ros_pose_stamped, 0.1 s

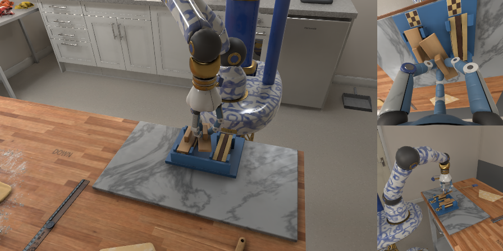R 435 -11 128, 1 -1 -100, 69 72 0, 16, tips 0 -15 145, 16 9 147, -13 7 145. Base. Camera 1013 133 625, -74 -24 -63, -29 96 -3
pose: {position: {x: 0.4350, y: -0.0114, z: 0.1282}, orientation: {x: 0.375, y: 0.927, z: -0.004, w: 0.005}}
gripper: {position: 0.0158}
thumb: {thumb_x: 0.0000, thumb_y: -0.0148, thumb_z: 0.1453}
index: {index_x: 0.0159, index_y: 0.0088, index_z: 0.1469}
middle: {middle_x: -0.0129, middle_y: 0.0072, middle_z: 0.1452}
base: {forward: 0.0000, left: 0.0000, turn_left: 0.000}

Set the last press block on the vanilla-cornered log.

pose: {position: {x: 0.4213, y: 0.0294, z: 0.1170}, orientation: {x: 0.473, y: 0.881, z: -0.001, w: 0.003}}
gripper: {position: 0.0000}
thumb: {thumb_x: 0.0000, thumb_y: -0.0112, thumb_z: 0.1437}
index: {index_x: 0.0069, index_y: 0.0038, index_z: 0.1419}
middle: {middle_x: -0.0079, middle_y: 0.0052, middle_z: 0.1423}
base: {forward: -0.0001, left: -0.0001, turn_left: 0.000}
